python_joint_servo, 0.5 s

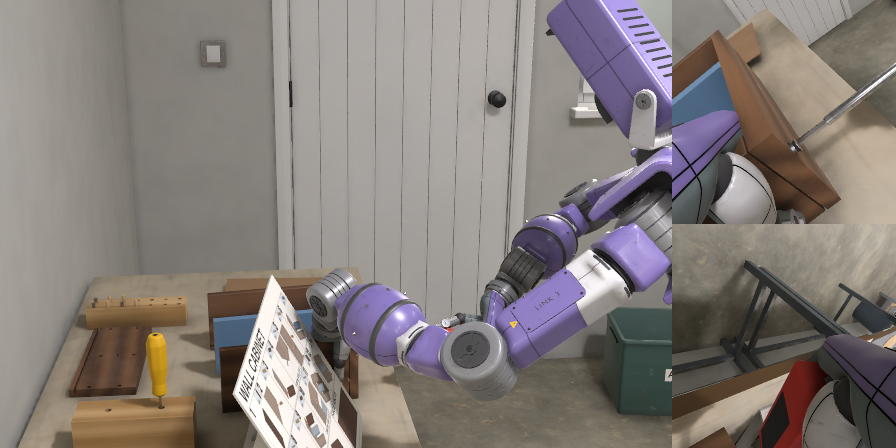R joints 84 46 -92 123 25 -24 -76, 440 38 82, 83 51 -22, -55 65 -53, 33, tips -4 22 121, 19 66 125, 4 74 126, -16 67 122. L joints 74 29 -37 74 65 -73 -37, 596 157 36, -4 5 -100, -54 84 6, 10, tips 16 -30 123, 22 -56 125, 4 -55 125, -12 -54 122. Torso joints 390. Base. Camera -39 1519 791, 40 -87 -29, -91 -42 -1
right.servo_j([1.461, 0.798, -1.603, 2.152, 0.438, -0.428, -1.327])
right.gripper.move(0.033)
right.move_thumb(-0.004, 0.022, 0.121)
right.move_index(0.019, 0.066, 0.125)
right.move_middle(0.004, 0.074, 0.126)
right.move_ring(-0.016, 0.067, 0.122)
left.servo_j([1.289, 0.515, -0.641, 1.294, 1.135, -1.266, -0.639])
left.gripper.move(0.010)
left.move_thumb(0.016, -0.030, 0.123)
left.move_index(0.022, -0.056, 0.125)
left.move_middle(0.004, -0.055, 0.125)
left.move_ring(-0.012, -0.054, 0.122)
torso.move(0.390)
base.move(0.000, 0.000, 0.000)

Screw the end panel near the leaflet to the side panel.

right.servo_j([1.472, 0.789, -1.607, 2.139, 0.449, -0.425, -1.329])
right.gripper.move(0.018)
right.move_thumb(0.010, 0.069, 0.100)
right.move_index(0.020, 0.039, 0.113)
right.move_middle(0.004, 0.055, 0.120)
right.move_ring(-0.012, 0.058, 0.119)
left.servo_j([1.273, 0.510, -0.649, 1.270, 1.126, -1.250, -0.655])
left.gripper.move(0.000)
left.move_thumb(0.018, -0.054, 0.114)
left.move_index(0.020, -0.041, 0.118)
left.move_middle(0.005, -0.046, 0.121)
left.move_ring(-0.012, -0.051, 0.121)
